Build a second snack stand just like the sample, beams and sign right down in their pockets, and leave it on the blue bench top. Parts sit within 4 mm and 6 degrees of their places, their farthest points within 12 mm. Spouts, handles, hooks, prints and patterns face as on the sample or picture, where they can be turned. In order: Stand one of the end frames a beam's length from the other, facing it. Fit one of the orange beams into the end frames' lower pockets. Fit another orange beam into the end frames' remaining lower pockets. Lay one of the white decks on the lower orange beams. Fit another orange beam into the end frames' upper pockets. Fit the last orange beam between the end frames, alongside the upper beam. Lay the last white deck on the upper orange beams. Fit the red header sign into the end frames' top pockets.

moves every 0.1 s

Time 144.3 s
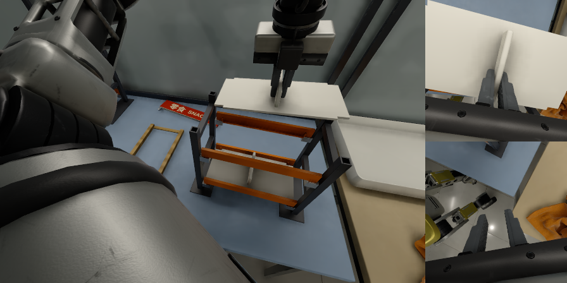C548 R576565263478597507590518540028e611526192 L529553332511599513596493473008e455507347 E545549

L481499464502500507500e506490497
L487500476501500505500e506494498
L493500486501500503500
L497500493
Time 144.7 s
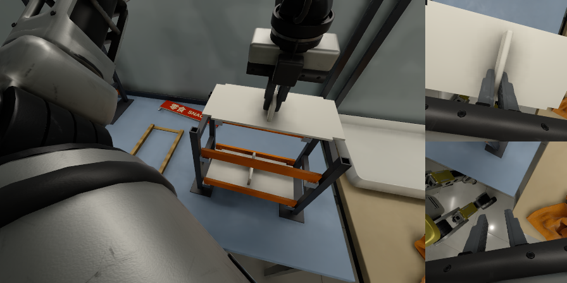C548 R576565263478597507590518540028e611526192 L524553323505599516596500473008e457503346 E545549

hold
hold
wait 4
L501499500
hold
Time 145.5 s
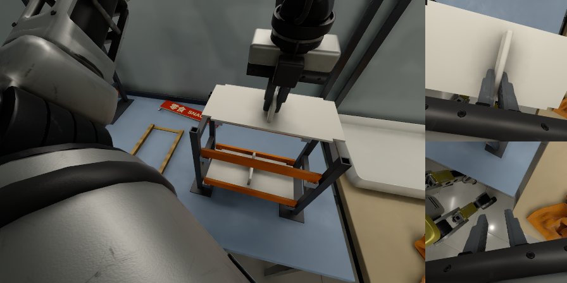C548 R576565263478597507590518540028e611526192 L524553322505599515596500473008e457503346 E545549

hold
hold
L500503500
L500507500
L500514500
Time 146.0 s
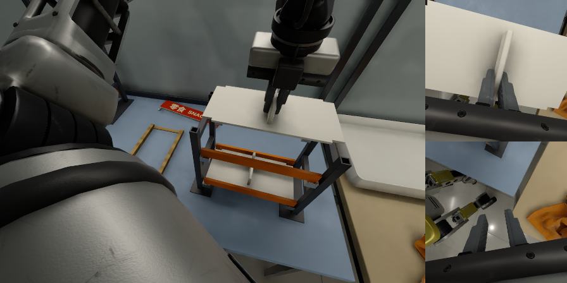C548 R576565263478597507590518540028e611526192 L525554322505599515596500473008e457504346 E545549

L501520500501501500500
L501527500502501500500
L501530500503500499500
L501528500504500499500
